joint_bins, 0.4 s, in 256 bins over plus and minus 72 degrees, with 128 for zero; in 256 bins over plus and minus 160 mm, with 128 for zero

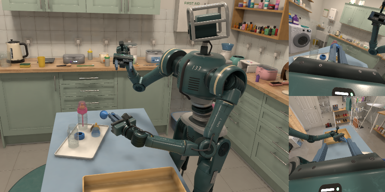R joints 21 46 21 126 -71 82 -27, 381 -221 409, 39 88 -28, 92 -37 10, 64. L joints 30 11 -30 81 -65 51 -75, 523 -54 228, 19 -97 15, -98 -17 11, 7. Torso joints 492. Base. Camera 990 1018 774, -48 -80 -35, -86 50 4

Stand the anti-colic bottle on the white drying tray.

132 109 101 105 129 128 100 148 116 122 141 131 149 146 109 0 128 128 128 128
